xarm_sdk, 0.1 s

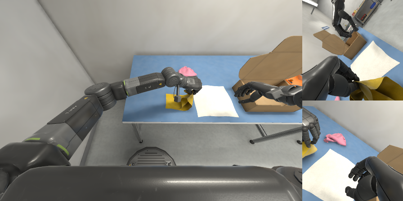R 369 -444 961, 9 10 -99, 100 1 10, 21, tips 15 29 124, 21 65 125, 4 65 125, -13 65 122, -28 67 109. L 450 -252 905, 24 -33 -91, 4 94 -33, 0, tips 16 -37 125, 24 -49 125, 3 -49 126, -13 -47 122, -27 -49 109. Base. Head 0 54. Camera 82 -4 1374, 55 0 -83, 0 -100 0
right.set_servo_cartesian([368.6, -443.6, 961.2, 174.5, -5.8, 91.0])
right.set_gripper_position(184)
right.move_thumb(14.8, 28.9, 124.5)
right.move_index(21.2, 64.6, 125.3)
right.move_middle(4.0, 64.6, 125.2)
right.move_ring(-12.6, 64.7, 121.8)
right.move_little(-27.6, 66.7, 108.9)
left.set_servo_cartesian([450.1, -251.7, 905.0, -160.0, 13.8, -177.5])
left.set_gripper_position(0)
left.move_thumb(15.6, -37.1, 125.4)
left.move_index(23.7, -49.3, 125.4)
left.move_middle(2.6, -48.7, 126.0)
left.move_ring(-12.9, -46.9, 122.0)
left.move_little(-27.2, -48.5, 108.7)
base.move(0.0, 0.0, 0.0)
head.move(0.0, 54.3)

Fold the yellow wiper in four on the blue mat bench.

right.set_servo_cartesian([368.6, -443.8, 961.2, 174.5, -5.8, 91.0])
right.set_gripper_position(185)
right.move_thumb(15.0, 28.3, 124.4)
right.move_index(21.2, 65.0, 125.2)
right.move_middle(4.0, 64.7, 125.2)
right.move_ring(-12.7, 64.6, 121.7)
right.move_little(-27.6, 66.8, 108.8)
left.set_servo_cartesian([446.8, -239.2, 915.3, -156.6, 13.1, -179.2])
left.move_thumb(17.5, -62.3, 115.4)
left.move_index(19.2, -36.4, 119.7)
left.move_middle(4.1, -41.8, 122.2)
left.move_ring(-12.9, -46.8, 122.0)
left.move_little(-27.1, -48.5, 108.7)
base.move(-0.1, 0.0, 0.0)
head.move(0.0, 54.2)
